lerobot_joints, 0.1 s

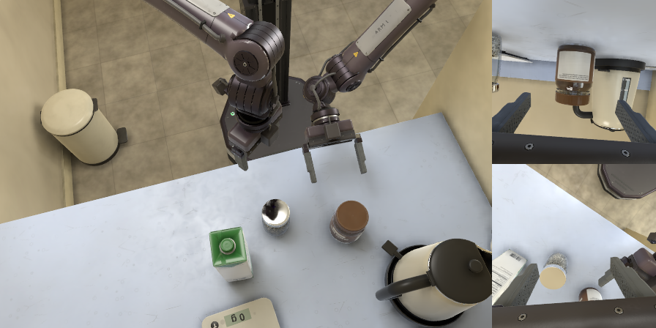R joints 113 28 -120 83 -74 22 105, 560 -183 229, 0 0 -100, -61 79 0, 93. L joints 80 8 -137 84 17 -72 -60, 614 -6 96, 96 -6 -26, 6 100 -1, 110. Torso joints 885. Camera 939 -244 1001, -41 3 -91, 24 97 -7
{"right_j1.pos": 113.2, "right_j2.pos": 28.5, "right_j3.pos": -120.0, "right_j4.pos": 82.7, "right_j5.pos": -73.8, "right_j6.pos": 22.1, "right_j7.pos": 104.6, "right_grip.pos": 84, "left_j1.pos": 80.1, "left_j2.pos": 7.9, "left_j3.pos": -137.2, "left_j4.pos": 84.3, "left_j5.pos": 16.6, "left_j6.pos": -72.1, "left_j7.pos": -59.9, "left_grip.pos": 100, "t1.pos": 885.1}

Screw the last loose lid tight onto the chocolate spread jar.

{"right_j1.pos": 113.2, "right_j2.pos": 28.3, "right_j3.pos": -120.1, "right_j4.pos": 82.5, "right_j5.pos": -73.8, "right_j6.pos": 22.2, "right_j7.pos": 104.5, "right_grip.pos": 84, "left_j1.pos": 80.4, "left_j2.pos": 8.0, "left_j3.pos": -137.4, "left_j4.pos": 85.1, "left_j5.pos": 16.7, "left_j6.pos": -72.9, "left_j7.pos": -60.0, "left_grip.pos": 100, "t1.pos": 885.0}
